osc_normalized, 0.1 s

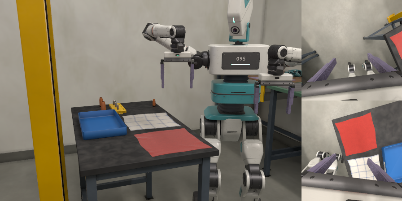R 369 -348 1050, 0 0 -100, 0 -100 0, 128. L 499 73 962, 0 0 -100, 0 -100 0, 128. Base. Camera 1751 -349 1313, -97 -9 -24, -9 100 -1

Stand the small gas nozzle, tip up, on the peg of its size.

[0.000, 0.000, 0.000, 0.000, 0.000, 0.000, -1.00, 0.000, 0.000, 0.000, 0.000, 0.000, 0.000, -1.00, 0.042, 0.001, -0.047]
